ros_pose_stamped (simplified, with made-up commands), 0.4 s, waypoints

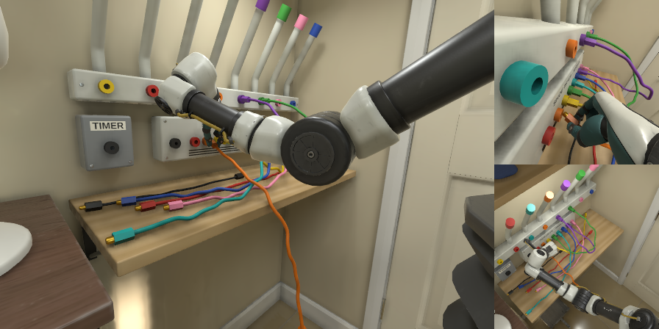R 620 -463 896, 40 -22 -89, -40 -92 5, 0, tips 22 41 122, 15 65 127, 6 45 63, -10 43 56, -22 42 51. Base. Camera 258 113 979, 39 -90 -20, -91 -41 3
pose: {position: {x: 0.6200, y: -0.4634, z: 0.8962}, orientation: {x: 0.953, y: -0.191, z: 0.222, w: 0.072}}
gripper: {position: 0.0000}
thumb: {thumb_x: 0.0224, thumb_y: 0.0415, thumb_z: 0.1224}
index: {index_x: 0.0147, index_y: 0.0652, index_z: 0.1267}
middle: {middle_x: 0.0065, middle_y: 0.0446, middle_z: 0.0626}
ring: {ring_x: -0.0104, ring_y: 0.0428, ring_z: 0.0563}
little: {little_x: -0.0219, little_y: 0.0420, little_z: 0.0510}
base: {forward: 0.0000, left: 0.0000, turn_left: 0.000}

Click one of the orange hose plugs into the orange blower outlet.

pose: {position: {x: 0.6236, y: -0.4632, z: 0.8996}, orientation: {x: 0.953, y: -0.191, z: 0.222, w: 0.072}}
thumb: {thumb_x: 0.0208, thumb_y: 0.0563, thumb_z: 0.1164}
index: {index_x: 0.0177, index_y: 0.0441, index_z: 0.1197}
middle: {middle_x: 0.0065, middle_y: 0.0451, middle_z: 0.0621}
ring: {ring_x: -0.0106, ring_y: 0.0430, ring_z: 0.0562}
little: {little_x: -0.0215, little_y: 0.0421, little_z: 0.0509}
base: {forward: -0.0002, left: 0.0001, turn_left: 0.000}
